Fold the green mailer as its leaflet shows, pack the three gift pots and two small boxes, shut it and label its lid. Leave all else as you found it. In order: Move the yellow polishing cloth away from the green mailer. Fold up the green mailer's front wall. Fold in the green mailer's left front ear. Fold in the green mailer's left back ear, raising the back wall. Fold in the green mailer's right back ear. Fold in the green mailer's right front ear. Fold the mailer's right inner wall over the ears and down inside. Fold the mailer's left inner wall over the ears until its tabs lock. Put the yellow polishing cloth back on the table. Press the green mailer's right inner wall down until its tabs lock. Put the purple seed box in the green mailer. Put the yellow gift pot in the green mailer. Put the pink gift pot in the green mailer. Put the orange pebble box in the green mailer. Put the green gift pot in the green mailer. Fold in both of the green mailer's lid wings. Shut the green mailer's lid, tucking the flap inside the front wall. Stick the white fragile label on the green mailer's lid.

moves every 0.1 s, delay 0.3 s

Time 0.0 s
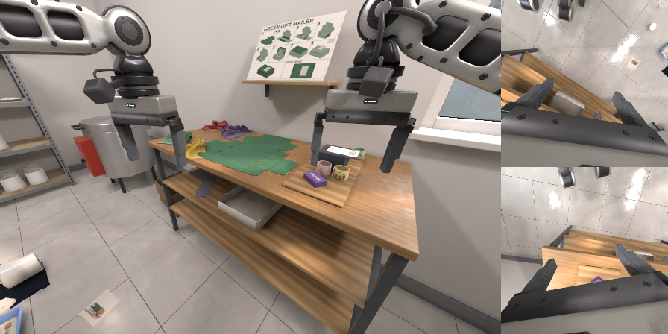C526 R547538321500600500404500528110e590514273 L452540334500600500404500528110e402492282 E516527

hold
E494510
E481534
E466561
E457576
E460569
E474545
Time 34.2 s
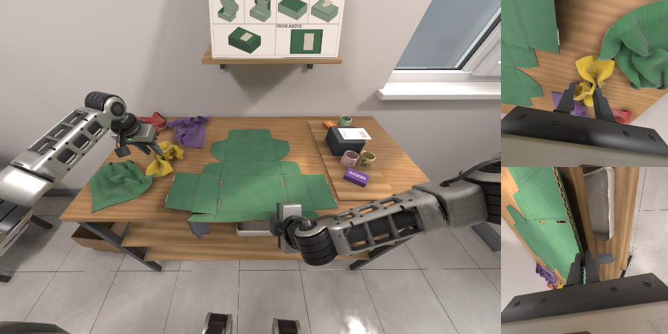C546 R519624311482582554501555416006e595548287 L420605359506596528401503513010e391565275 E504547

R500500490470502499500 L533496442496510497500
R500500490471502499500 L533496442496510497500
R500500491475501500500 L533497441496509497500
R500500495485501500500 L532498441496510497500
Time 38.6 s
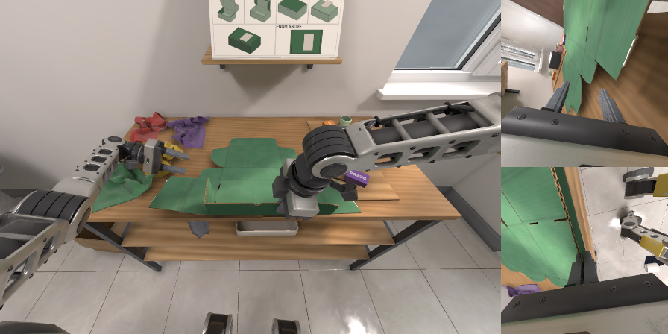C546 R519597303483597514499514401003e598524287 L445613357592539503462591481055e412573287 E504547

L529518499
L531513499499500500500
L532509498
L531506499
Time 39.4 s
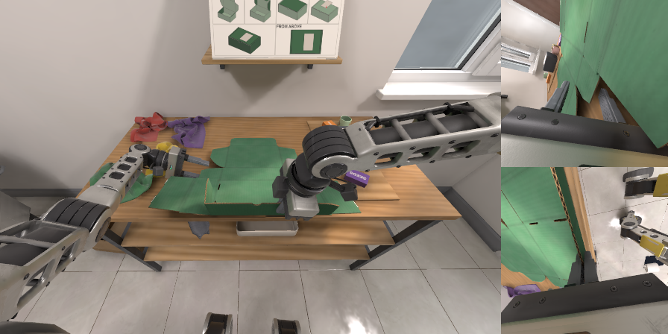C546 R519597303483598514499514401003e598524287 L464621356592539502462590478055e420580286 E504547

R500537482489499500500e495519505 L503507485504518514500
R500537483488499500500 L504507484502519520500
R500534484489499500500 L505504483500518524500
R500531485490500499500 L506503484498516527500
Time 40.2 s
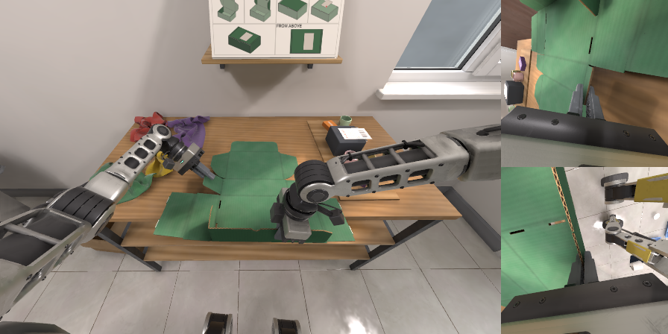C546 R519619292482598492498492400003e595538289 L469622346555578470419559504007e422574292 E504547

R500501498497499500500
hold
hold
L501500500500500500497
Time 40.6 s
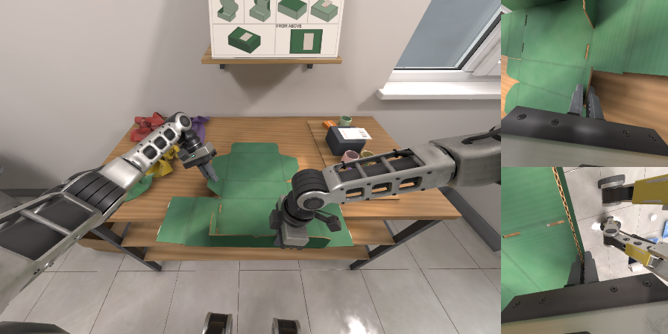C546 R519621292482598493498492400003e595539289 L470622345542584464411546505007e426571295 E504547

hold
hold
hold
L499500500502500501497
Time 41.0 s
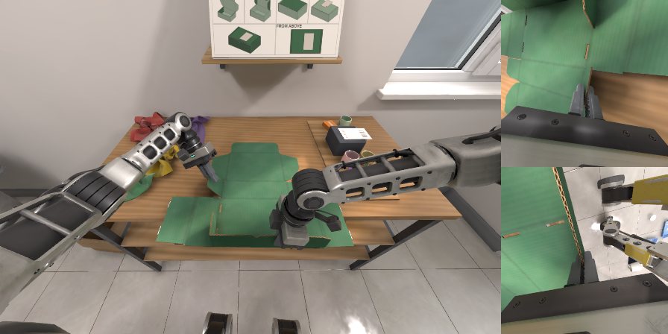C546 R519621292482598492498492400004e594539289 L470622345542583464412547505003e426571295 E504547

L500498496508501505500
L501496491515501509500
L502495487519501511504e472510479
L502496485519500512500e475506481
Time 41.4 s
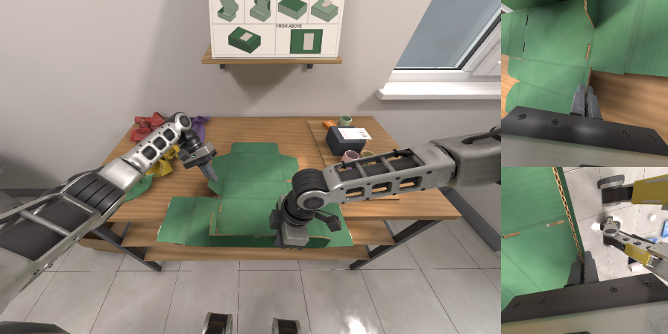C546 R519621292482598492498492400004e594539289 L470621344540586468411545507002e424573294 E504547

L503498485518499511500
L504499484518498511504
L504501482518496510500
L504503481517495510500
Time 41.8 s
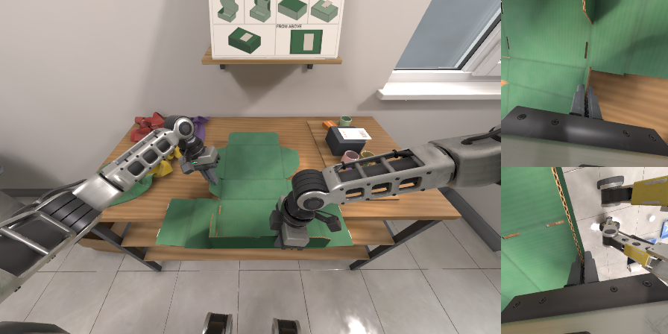C546 R519621291483598492499491400004e594539289 L471618339527596495405527514003e413577285 E504547

L504506481516495509500
L504508481516494509500
L504510482516493508500
L504512484517492507500
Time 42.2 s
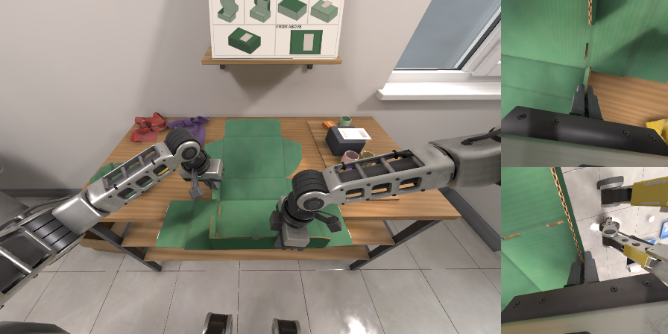C546 R519621291483598491500491400004e594539289 L473617334513596525401510511003e408579279 E504547

L502513485517494505500
L501514486516497502500
L500515487516500501500
L500515489515500501500
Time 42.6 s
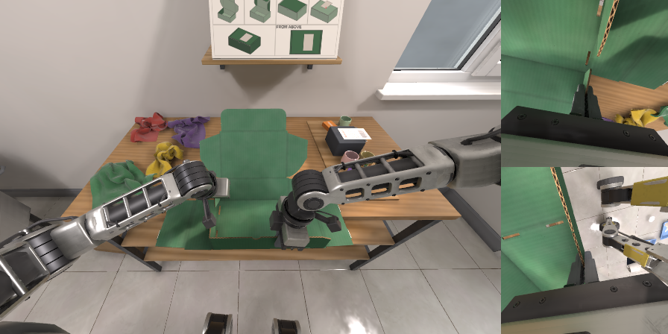C546 R519621291483598492500491400004e594539290 L474618328501586551400501501003e408584273 E504547

L500512493509500500500
hold
L499507499
hold
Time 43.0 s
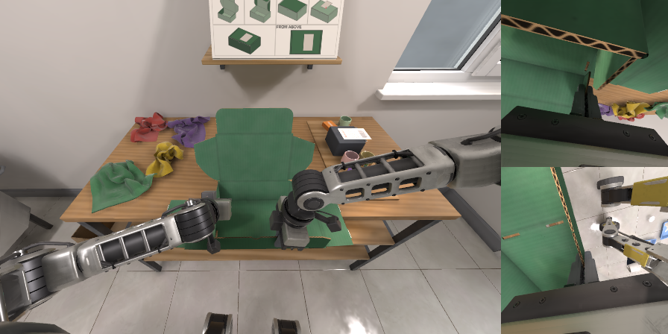C546 R519621292483598492499491400004e594539290 L475621324501572569400500501003e405587264 E504547

R499501502 L500506501
R499501509 L500508506499500501500
R499501517 L500509512500500501500
R499501521 L500511515501500500500
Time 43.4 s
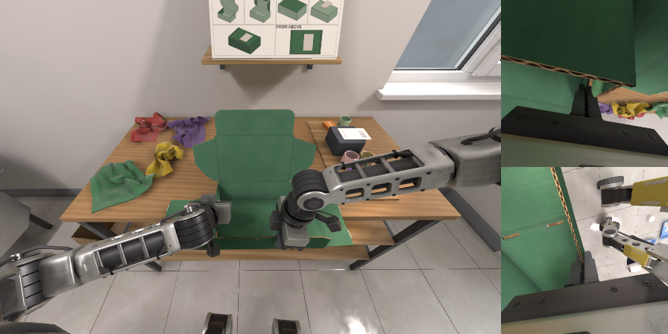C546 R519621292483598492500491400004e594539290 L474621324501572570400500501003e405587264 E504547

R500500522 L500511515501501500500e501499506
R500500522 L500511515501501500500e501499506
R500500521 L500511514501501500500e502499505
R499500513 L500509509e502500502
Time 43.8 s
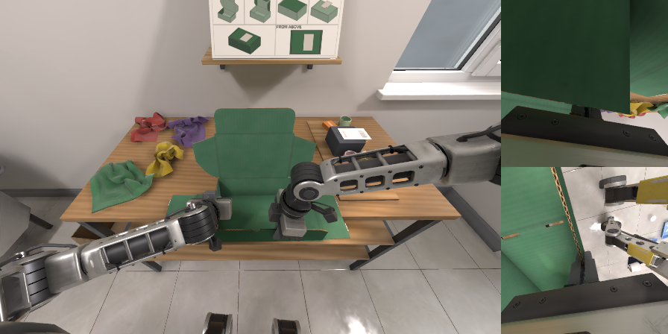C546 R519621299483598491500491400004e593539290 L474623329501569572400500501003e406587266 E504547

R498500506
hold
hold
L501512499497500500500
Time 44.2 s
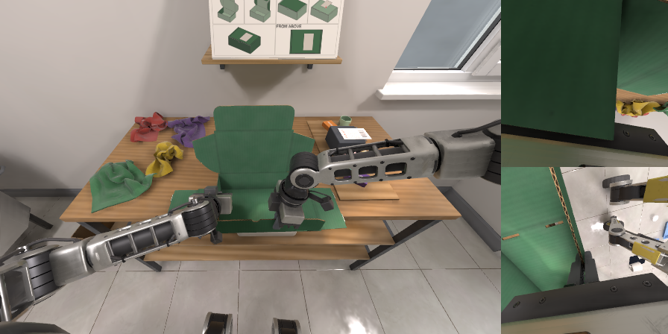C546 R519621304483598491500491400004e592539291 L474624333501568574400500501003e406587267 E504547

L501514499495500500500
hold
L501514499
hold
hold
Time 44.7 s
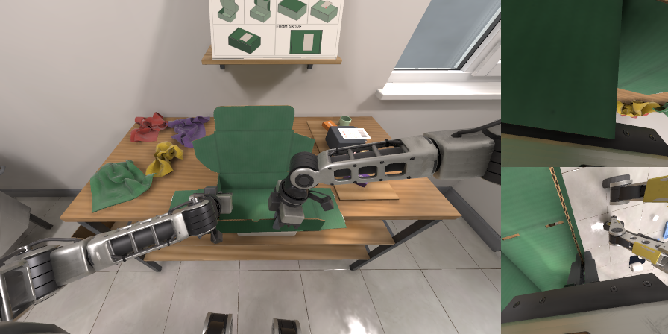C546 R519621304483598491500491400004e592539291 L474624333500569572400500500003e407587268 E504547

L501516499495500500500
L501519498494500500500
L501519498495501500500
hold
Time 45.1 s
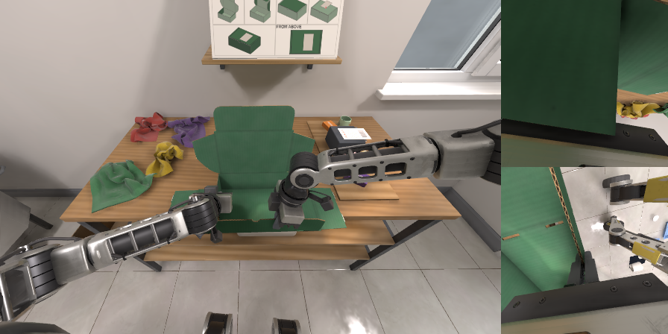C546 R519621304483598491500491400004e592539291 L474624333500571571400500500003e407587268 E504547

hold
L500513497496500500500
L500510496495500500500
L500509496
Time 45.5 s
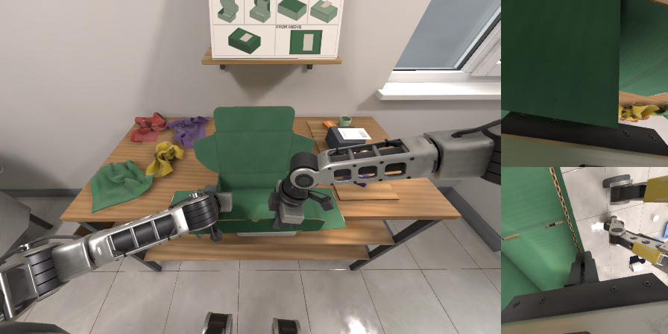C546 R519621304483598492500491400004e592539291 L474625333501572569400500501003e407586269 E504547

L500508496
hold
L501508496497500500500
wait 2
L500508496498500500490
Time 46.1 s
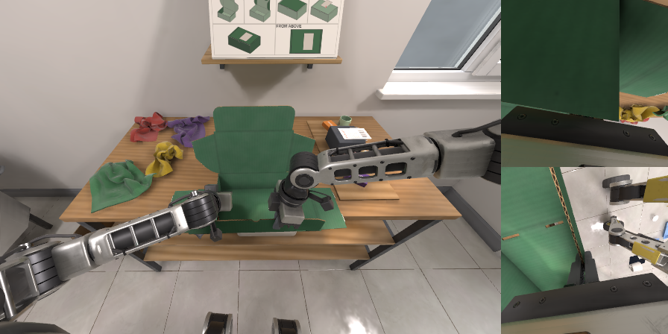C546 R519621304483598491500491400004e592539291 L474625333500574567400500500003e407586269 E504547

R499500502498501500516
hold
R499500502
R499499501499501500500
hold
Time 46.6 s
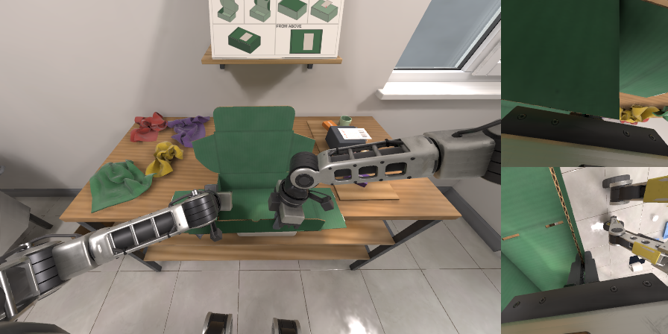C546 R519621304482598491500490400020e592539291 L474625332500575567400500500002e407586268 E504547

hold
hold
R504481503
R511463504502501500500e514474494
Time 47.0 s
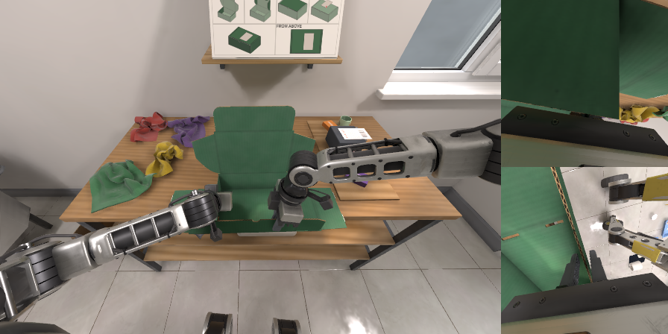C546 R519621304482598490499490401020e592539291 L474625332500575567400500500002e407586268 E504547

R528463502514508501500e535471478
R545473500527516504480e555477457
R551483509525519509500e559490444
R549492526514518515500e551501440
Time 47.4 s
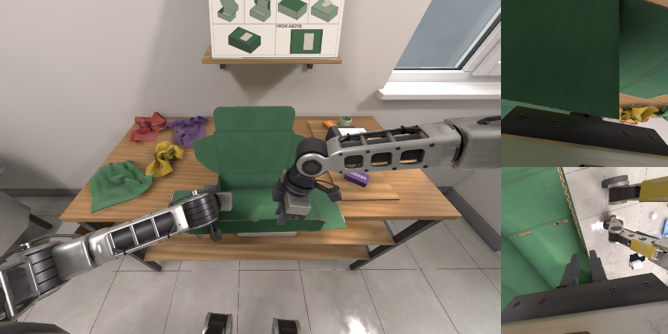C546 R525610305482598499494498400020e600531286 L475625332501575567400500500002e408586268 E504547

R547502541504515518500
R545508547498513520500
R541510551496512520500
R537510553497511520500
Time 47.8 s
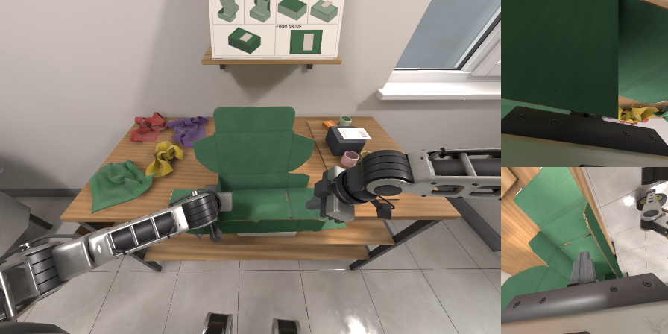C546 R546606314468590529466518408000e620530263 L474625332501575567400500500002e407586268 E504547

R523514551498509517500 L500508498
R506520547500506513500
R491523541500503509500
R483522534500501506500
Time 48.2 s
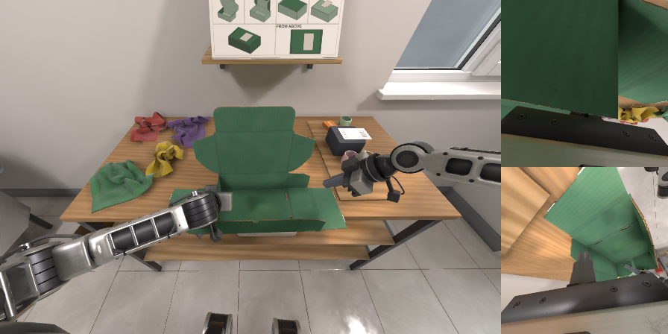C546 R561610336449580532449502414000e621536261 L474625332500575567400500500002e407586268 E504547

R476519520e479513524
R471515505501500499500e486504516
R475510486504499495500e498492505
R485508469507498491500e507477498
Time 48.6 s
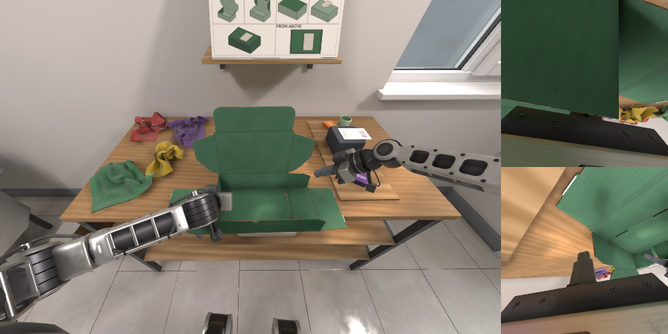C546 R555620350442574534446497416000e612546272 L474625332500575567400500500002e407586268 E504547

R490505467508496490500
R487506473507493490500
R486507479506491491500e495488507
R485509481505491491500
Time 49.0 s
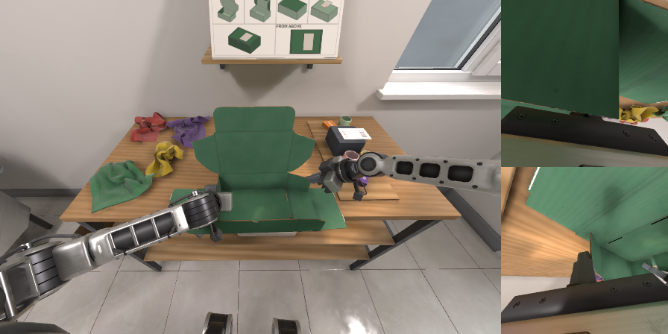C546 R549621341449576540448510415000e613538273 L474625332500575567400500500002e407586269 E504547

R483511482507488487500
R473512484512479480500e493522505
R464504494519472476500e482516517
R464502502521468474500e473506526
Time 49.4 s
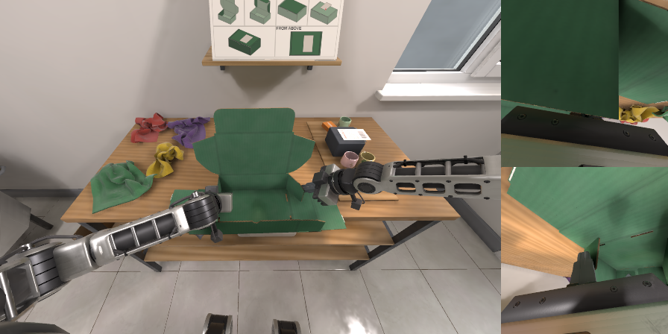C546 R543624333455579541464526410000e612538274 L474626332500575567400500500002e407587268 E504547

R468500510521467474500
R473500517520467474500
R480500518516472478500
R490500511509485488500
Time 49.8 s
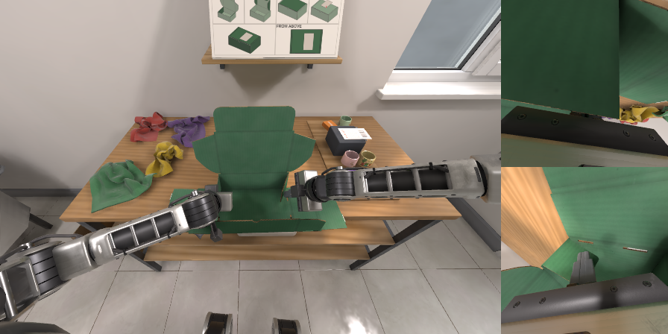C546 R528624333466582547519555418000e603541283 L474625332500575567400500500002e407586268 E504547

R501493498501496497500
R514477481493499500500e517475491
R524463472488498499500e529464481 Le500501499
R532459469486497497500e535466472
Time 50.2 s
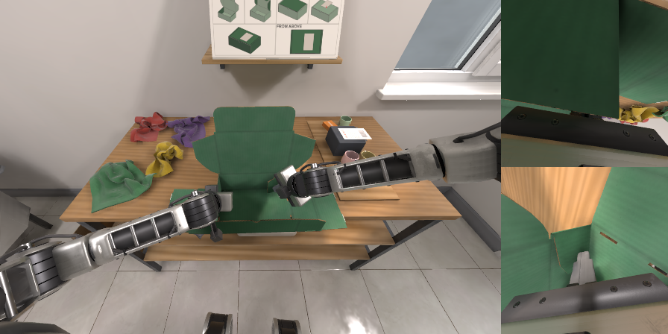C546 R524623337470581550550558436000e595537289 L474625332500575567400500500002e407586268 E504547

R530466474487496497500e530475472
R516482485492497498500
hold
hold
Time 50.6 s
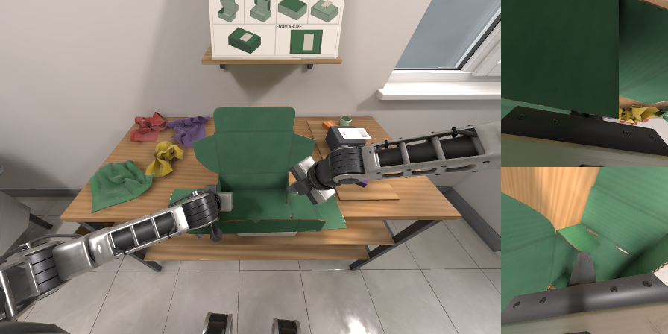C546 R536607325471590532555544429000e607523279 L474625332500575567400500500002e407586269 E504547

hold
hold
hold
R522500486495498498500e520505480
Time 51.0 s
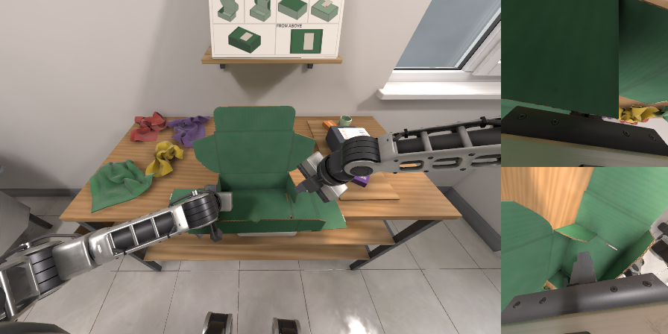C546 R536606324471591531556542429000e608522278 L474625332500575567400500500002e407586269 E504547

R544501470491495497500e534507461
R550507460490494497500e536510453
R543513458491494497500e528512456
R532524455491494497500e521519462
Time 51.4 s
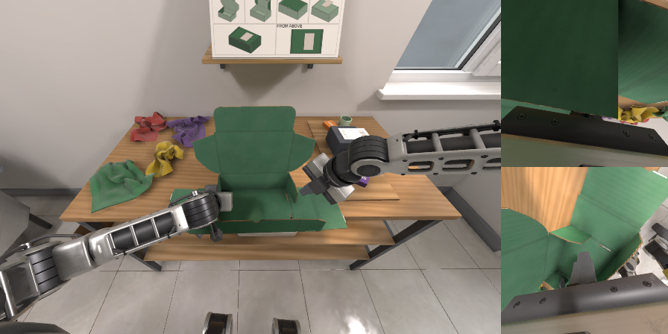C546 R545607318472593524559536428000e615524270 L474625332500575566400500500002e407586268 E504547

R519531455492494498500
R495529470
R474520491498499500500
R473513513
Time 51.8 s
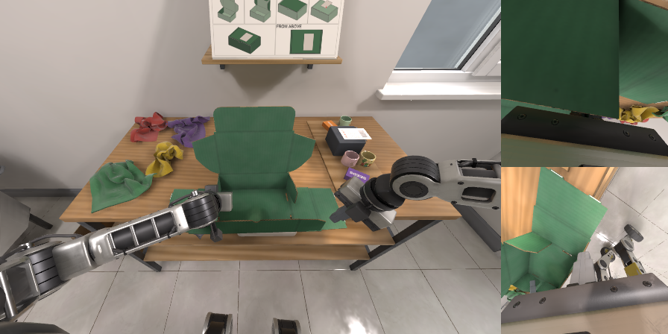C546 R559616297474596509567525430000e624530254 L474624332500575566400500500002e407586269 E504547

R482507528
R485502536
R482499537
R473499532
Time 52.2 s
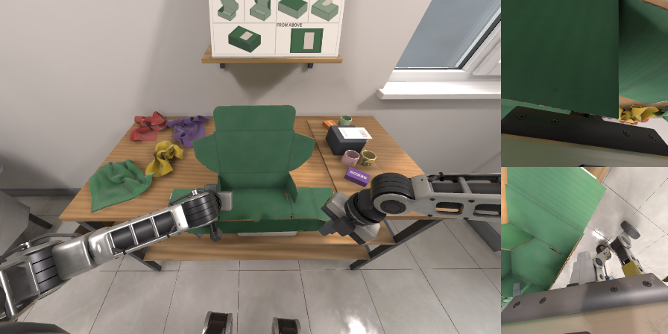C546 R550621302474596508567524430000e619533266 L474624332500575566400500500002e407586269 E504547

R466500523
R461501510e472503527
R461502497e475502522
R466503483
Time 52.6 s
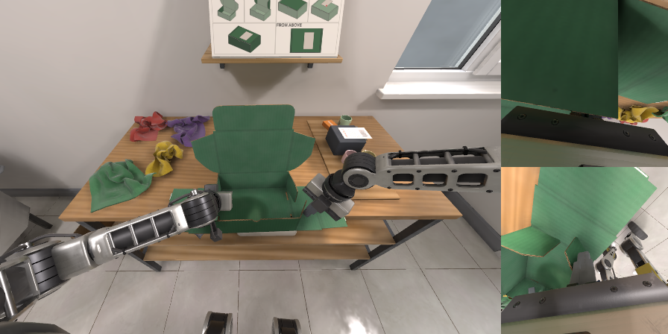C546 R539621315474596508567524430000e608535278 L474624332500575567400501500002e407586269 E504547

R473504474
R484503481
R495498493
R506475501502499502500
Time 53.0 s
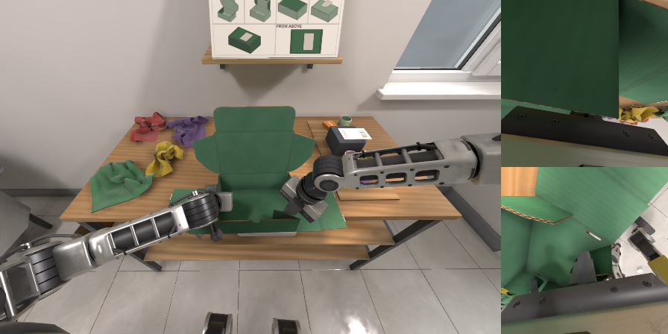C546 R525623309474596508567524430000e600537286 L475625332501575566400500501002e407586269 E504547

R516453502504498505500
R529454494506496509500
R540469485509495512500
R550491482510496513500e551501423
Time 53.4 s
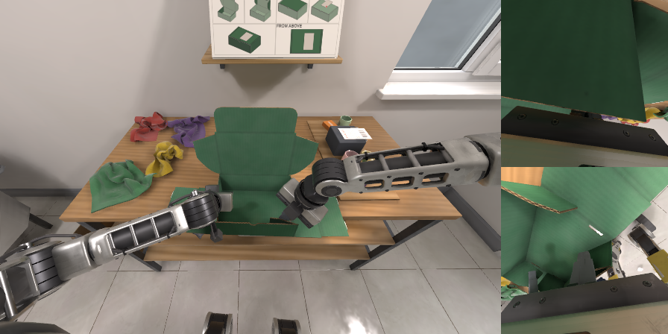C546 R528610308469594512567531432000e606532282 L475625332501575566400501501002e407586268 E504547

R555508485509498513500e540506419
R556520493504502513500
R555526502500505513500
R555528508497507513500e506513468 Le500501497
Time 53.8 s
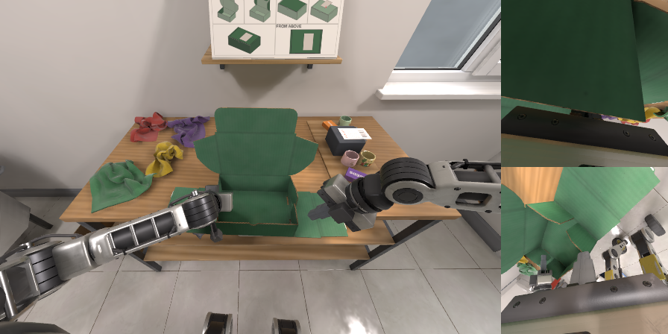C546 R546607301453586522563550440000e626531251 L475625332501575566400500501002e407586269 E504547

R554529510496508513500e501515482
R555529510495508513500e499514495
R553528512496508514500e497517505
R536518509498505510500
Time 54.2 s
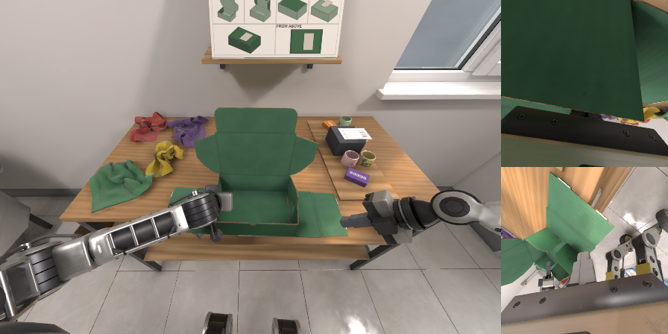C546 R570618302440576525546559433000e629536235 L475625332501575566400501501002e407586268 E504547

R514508504
R501501502
hold
hold
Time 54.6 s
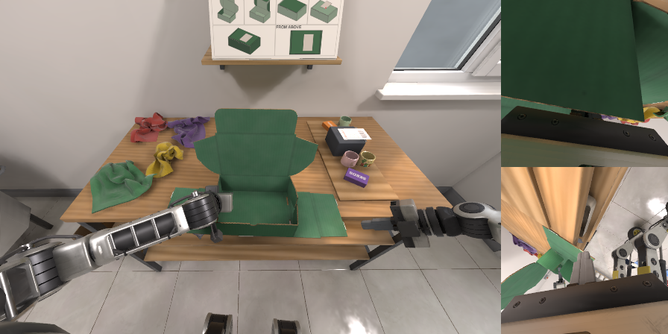C546 R585627306431568527532562428000e628542237 L475625332501575566400500501002e407587268 E504547

hold
R496506498500502502500
R493512497500503504500
R491515496501503505500
R491515497501502505500e497516499
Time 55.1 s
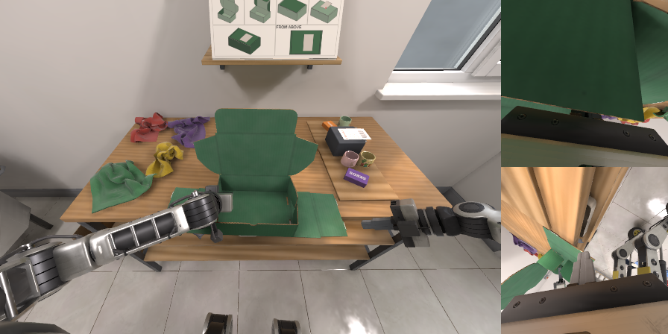C546 R585627306432568527532562428000e628542237 L475625332501575566400500501002e407587268 E504547

R490515497501502505500e497520494
R485517496501503506500e495527490
R479518497501503507500e492531488
R475516498500503506500e490531489
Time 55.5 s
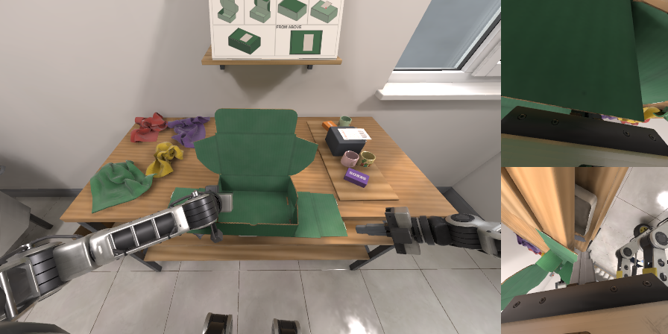C546 R581633304427561531524565428000e627548236 L475625332501575566400500501002e407587268 E504547

R470510502e491524493
R472496504502500501500e496511495
R482479504504498499500e502497492
R487469510507496498500e503493494
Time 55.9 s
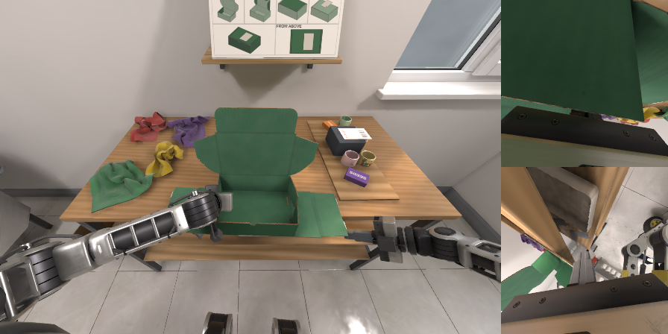C546 R572639303424555534516567428000e623560232 L475625332501575566400500501002e407586268 E504547

R491471522509495496500e500499501
R495475533510495495500e496507508
R495479539510495494500e494511515
R490477533510494493500
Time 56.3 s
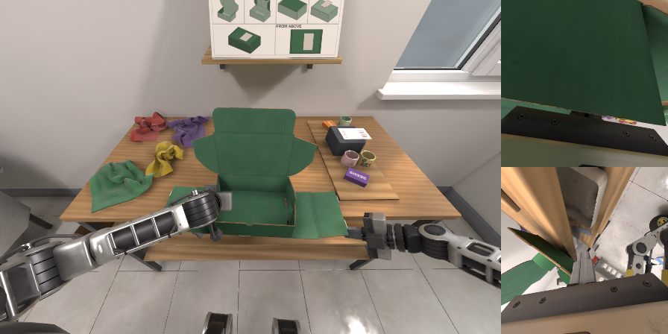C546 R565629308424554536521573435000e624560230 L474625332500575566400500500002e408587268 E504547

R482470518511492493500
R475467506511490492500
R471469501512488490500
R467474501513487488500
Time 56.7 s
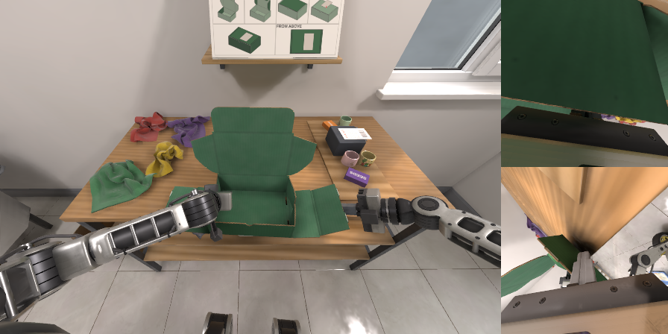C546 R561618320426556538535579450000e622561236 L474625332500575566400500499002e407586268 E504547

R466479501513486487500
R467485501513485488500
R471494501512485488500
R475504501510488490540
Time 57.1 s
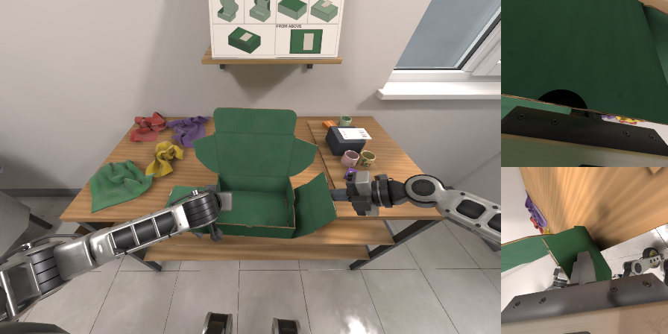C546 R549608321429561535553579470000e622558241 L474625332500575566400500500002e408587269 E504547

R481514501507493495540
R484519500503497496540
R485520501501499494525
R486519501500500488511
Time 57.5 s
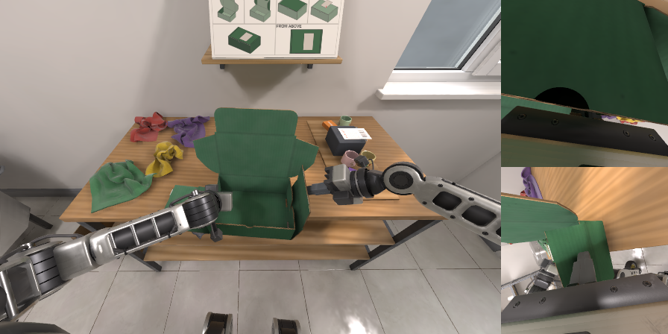C546 R538606322433567532569572494015e619563248 L474625332500575566400500500002e408587268 E504547

R489517501500500481500
R493516502501501476500
R496517503501502475500
R500516504502502474488
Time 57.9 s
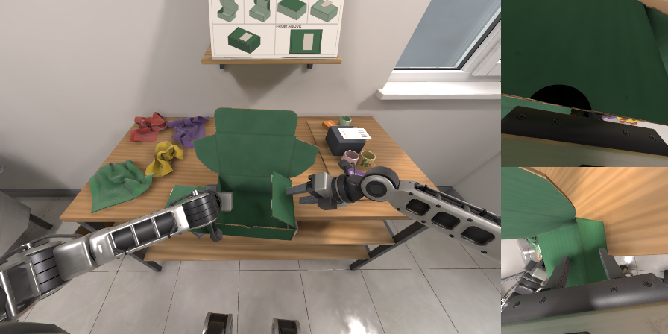C546 R532613322442574533578563497051e614567254 L474625332500575566400499500002e407587269 E504547

R503512504503502474500
R504510505503502474484
R505508505502502474500
R508506506502502479500
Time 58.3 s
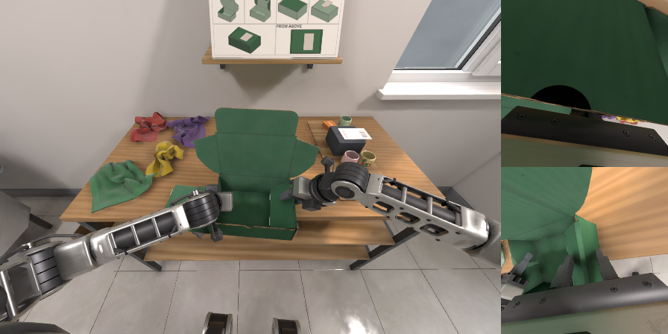C546 R531619323472589536595532497041e605571264 L475625332500575566400500500002e408587269 E504547

R510504504502501489500
R510502503501501496481
R508500502
hold
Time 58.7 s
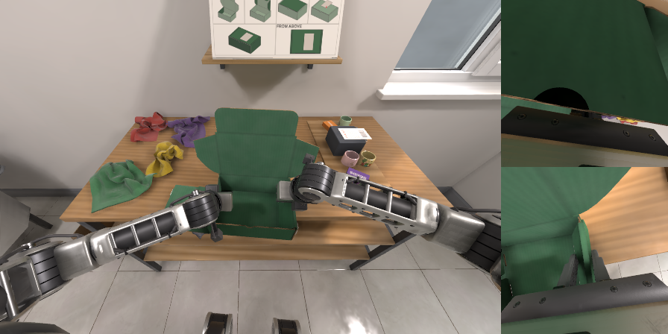C546 R532621325500592540600502496026e597572272 L475625332500575566400500500002e408587269 E504547

R504500500500500499500
hold
hold
R504500501499500499496
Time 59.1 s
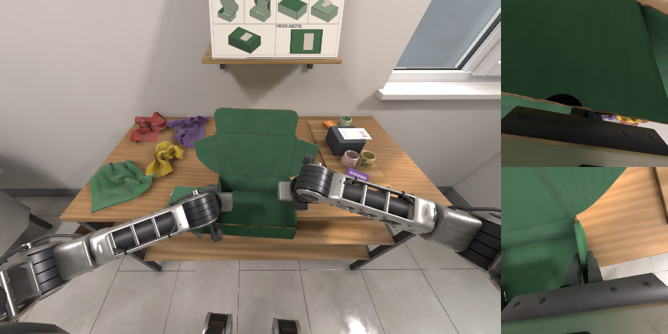C546 R533620325501591541600501495011e598572272 L475625332501575566400500501002e408586269 E504547

hold
hold
R503501500
hold
